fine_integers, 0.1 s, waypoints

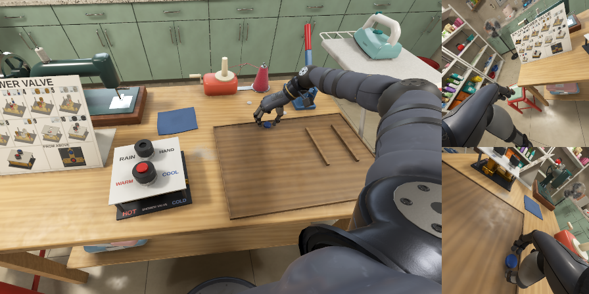R 537 -496 30, 0 0 -100, 54 84 0, 40, tips 15 19 125, 23 74 125, 6 74 125, -10 40 66, -22 39 59. L 291 466 314, 0 0 -100, -98 -18 0, 96, tips 15 12 123, 21 -106 124, 4 -106 125, -13 -107 122, -28 -104 102. Base. Head -30 50. Camera 117 -39 589, 56 -32 -77, -50 -87 0
53728,-49565,2959,-8787,-30142,58,3989,1476,1945,12463,2348,7424,12543,625,7445,12549,-988,3995,6586,-2156,3934,5940,29126,46574,31368,24147,-20058,-48,9600,1507,1205,12307,2110,-10567,12423,397,-10621,12530,-1254,-10688,12155,-2814,-10439,10221,0,0,0,-5247,8735

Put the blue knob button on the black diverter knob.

53728,-49565,2959,-8891,-30145,-139,3238,1476,2545,12463,2348,6924,12543,625,6945,12549,-991,3987,6583,-2133,3931,5914,29099,46636,31330,24096,-20181,32,9600,1504,1198,12309,2112,-10566,12424,395,-10619,12530,-1257,-10691,12154,-2816,-10437,10222,9,0,4,-5180,8735
